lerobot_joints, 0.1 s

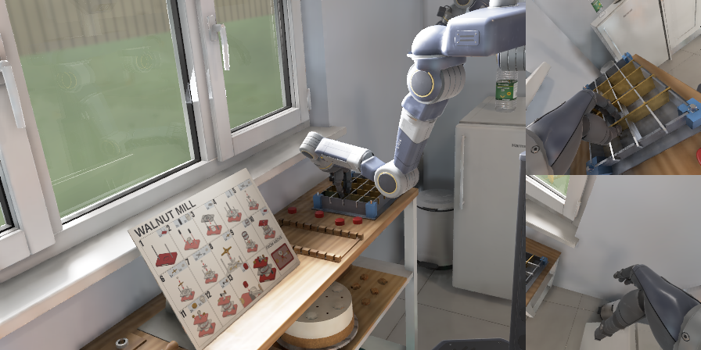R joints 75 84 -49 100 77 -96 18, 460 -374 422, 0 0 -100, 100 0 0, 96, tips 15 -12 123, 21 106 124, 4 106 125, -13 107 122, -28 104 102. L joints -4 28 6 67 37 -90 -78, 506 82 51, -3 -7 -100, -20 98 -6, 7, tips 15 -36 125, 24 -58 125, 7 -58 125, -10 -40 66, -22 -39 59. Torso joints 616. Base. Camera -590 1290 706, 74 -59 -33, -65 -75 -10
{"right_j1.pos": 74.5, "right_j2.pos": 84.3, "right_j3.pos": -49.4, "right_j4.pos": 100.4, "right_j5.pos": 77.1, "right_j6.pos": -96.2, "right_j7.pos": 18.4, "right_grip.pos": 100, "right_thumb_x.pos": 14.9, "right_thumb_y.pos": -12.0, "right_thumb_z.pos": 123.1, "right_index_x.pos": 21.1, "right_index_y.pos": 105.6, "right_index_z.pos": 124.2, "right_middle_x.pos": 3.9, "right_middle_y.pos": 106.3, "right_middle_z.pos": 125.3, "right_ring_x.pos": -12.6, "right_ring_y.pos": 106.7, "right_ring_z.pos": 121.6, "right_little_x.pos": -28.1, "right_little_y.pos": 104.4, "right_little_z.pos": 102.2, "left_j1.pos": -3.7, "left_j2.pos": 28.3, "left_j3.pos": 6.3, "left_j4.pos": 67.2, "left_j5.pos": 37.4, "left_j6.pos": -89.6, "left_j7.pos": -77.8, "left_grip.pos": 7, "left_thumb_x.pos": 15.2, "left_thumb_y.pos": -36.0, "left_thumb_z.pos": 124.5, "left_index_x.pos": 23.7, "left_index_y.pos": -57.6, "left_index_z.pos": 125.4, "left_middle_x.pos": 6.7, "left_middle_y.pos": -58.3, "left_middle_z.pos": 125.0, "left_ring_x.pos": -9.7, "left_ring_y.pos": -40.0, "left_ring_z.pos": 65.5, "left_little_x.pos": -21.6, "left_little_y.pos": -38.8, "left_little_z.pos": 59.4, "t1.pos": 616.4, "forward.pos": 0.0, "left.pos": 0.0, "turn_left.pos": 0.0}

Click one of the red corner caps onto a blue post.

{"right_j1.pos": 74.5, "right_j2.pos": 84.3, "right_j3.pos": -49.4, "right_j4.pos": 100.4, "right_j5.pos": 77.1, "right_j6.pos": -96.2, "right_j7.pos": 18.4, "right_grip.pos": 100, "right_thumb_x.pos": 14.9, "right_thumb_y.pos": -12.0, "right_thumb_z.pos": 123.1, "right_index_x.pos": 21.1, "right_index_y.pos": 105.6, "right_index_z.pos": 124.3, "right_middle_x.pos": 3.9, "right_middle_y.pos": 106.3, "right_middle_z.pos": 125.3, "right_ring_x.pos": -12.6, "right_ring_y.pos": 106.7, "right_ring_z.pos": 121.6, "right_little_x.pos": -28.2, "right_little_y.pos": 104.3, "right_little_z.pos": 102.2, "left_j1.pos": -3.7, "left_j2.pos": 28.6, "left_j3.pos": 6.3, "left_j4.pos": 70.7, "left_j5.pos": 37.3, "left_j6.pos": -92.3, "left_j7.pos": -75.1, "left_grip.pos": 8, "left_thumb_x.pos": 15.2, "left_thumb_y.pos": -33.9, "left_thumb_z.pos": 124.6, "left_index_x.pos": 23.7, "left_index_y.pos": -59.5, "left_index_z.pos": 125.4, "left_middle_x.pos": 6.7, "left_middle_y.pos": -60.4, "left_middle_z.pos": 125.0, "left_ring_x.pos": -9.8, "left_ring_y.pos": -40.0, "left_ring_z.pos": 65.7, "left_little_x.pos": -21.4, "left_little_y.pos": -38.8, "left_little_z.pos": 59.5, "t1.pos": 616.4, "forward.pos": 0.0, "left.pos": 0.1, "turn_left.pos": 0.0}
